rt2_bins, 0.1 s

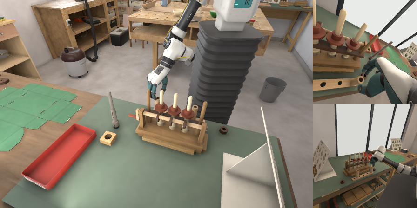R 404 -424 131, 1 0 -100, 66 -75 0, 38, tips 15 20 125, 24 73 126, 6 73 126, -10 40 66, -21 39 59. Base. Camera 1037 -431 607, -76 0 -65, -1 100 1

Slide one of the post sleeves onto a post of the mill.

0 128 128 121 128 128 126 153 128 128 128 128 128 128 128 128 128 128 128 128 128 128 128 128 128 128
